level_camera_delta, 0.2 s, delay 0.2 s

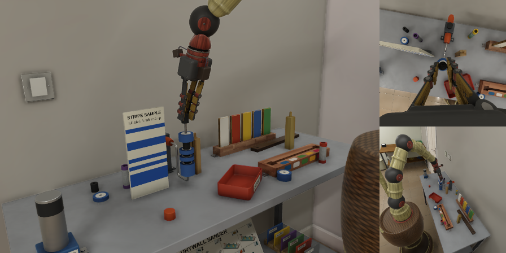R -22 198 927, -23 95 23, 68 -1 73, 22. Camera 442, -1 25 97, 100 4 0

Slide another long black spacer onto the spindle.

R501506500500500500495
